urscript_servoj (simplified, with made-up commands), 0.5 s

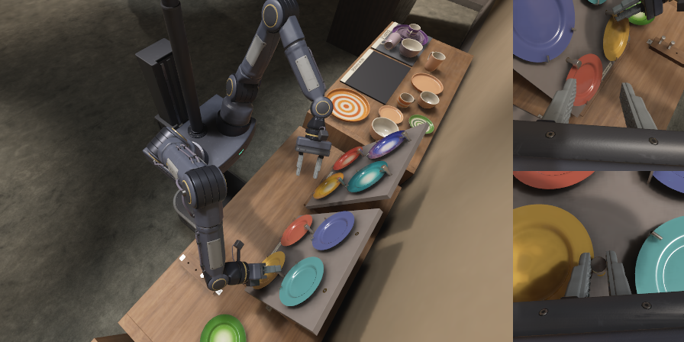R joints 3 56 -39 91 97 70 -43, 596 -250 231, 60 67 -44, 44 18 88, 17. L joints -31 21 -23 107 44 36 95, 496 34 411, 34 -62 -70, -87 -49 1, 50. Torso joints 569. Base. Camera 588 -441 1147, -27 43 -86, 78 62 6
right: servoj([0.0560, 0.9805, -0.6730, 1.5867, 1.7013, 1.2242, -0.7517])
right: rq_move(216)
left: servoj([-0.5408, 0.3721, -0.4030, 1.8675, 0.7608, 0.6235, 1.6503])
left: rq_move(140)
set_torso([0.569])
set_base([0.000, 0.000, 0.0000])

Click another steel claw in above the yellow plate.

right: servoj([0.0536, 0.9772, -0.6735, 1.5929, 1.7010, 1.2237, -0.7531])
right: rq_move(182)
left: servoj([-0.5404, 0.3723, -0.4025, 1.8687, 0.7618, 0.6222, 1.6491])
set_base([-0.001, 0.000, -0.0006])
